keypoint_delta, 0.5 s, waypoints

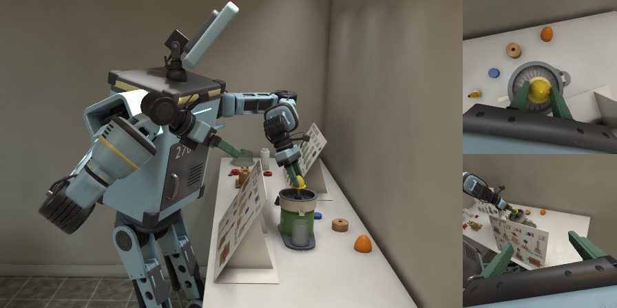R -21 290 1120, 70 56 44, 53 0 -85, 110. L 240 510 1508, 38 90 -22, -48 -1 -88, 40. Base. Camera 714, 0 26 96, 100 -1 0

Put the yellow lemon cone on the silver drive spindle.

R500500500 L501503503520500533482500465
